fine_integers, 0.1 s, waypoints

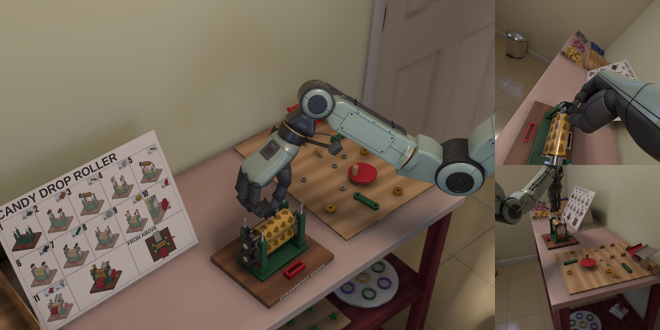R 567 413 208, 0 1 -100, 31 95 1, 18, tips 20 38 148, 27 75 150, 5 74 149, -16 71 146. Base. Camera -197 1321 1358, 51 -56 -66, -74 -67 0
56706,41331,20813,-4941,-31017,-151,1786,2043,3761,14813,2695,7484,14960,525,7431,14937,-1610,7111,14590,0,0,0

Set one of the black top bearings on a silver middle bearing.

56984,42477,20750,-3390,-31170,-238,336,1958,6056,14012,2660,6149,14524,549,6928,14734,-1583,6732,14410,57,0,-1
